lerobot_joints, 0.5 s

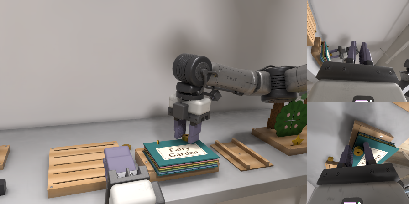R joints 56 38 -63 113 -113 103 163, 463 -161 66, 0 0 -100, -99 12 0, 32. L joints -5 31 -24 124 28 11 88, 435 144 135, 73 -53 42, -34 25 91, 13. Torso joints 360. Base. Camera 181 430 343, 53 -80 -28, -83 -56 4
{"right_j1.pos": 56.1, "right_j2.pos": 37.7, "right_j3.pos": -63.4, "right_j4.pos": 113.0, "right_j5.pos": -113.0, "right_j6.pos": 103.4, "right_j7.pos": 163.3, "right_grip.pos": 34, "left_j1.pos": -5.1, "left_j2.pos": 31.3, "left_j3.pos": -23.7, "left_j4.pos": 124.4, "left_j5.pos": 28.4, "left_j6.pos": 10.9, "left_j7.pos": 88.4, "left_grip.pos": 14, "t1.pos": 360.0, "forward.pos": 0.0, "left.pos": 0.0, "turn_left.pos": 0.0}

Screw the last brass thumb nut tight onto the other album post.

{"right_j1.pos": 61.6, "right_j2.pos": 39.1, "right_j3.pos": -70.5, "right_j4.pos": 112.6, "right_j5.pos": -109.8, "right_j6.pos": 98.8, "right_j7.pos": 101.8, "right_grip.pos": 34, "left_j1.pos": -5.1, "left_j2.pos": 31.3, "left_j3.pos": -23.6, "left_j4.pos": 124.5, "left_j5.pos": 28.4, "left_j6.pos": 10.8, "left_j7.pos": 88.4, "left_grip.pos": 14, "t1.pos": 360.3, "forward.pos": 0.0, "left.pos": -0.1, "turn_left.pos": 0.0}
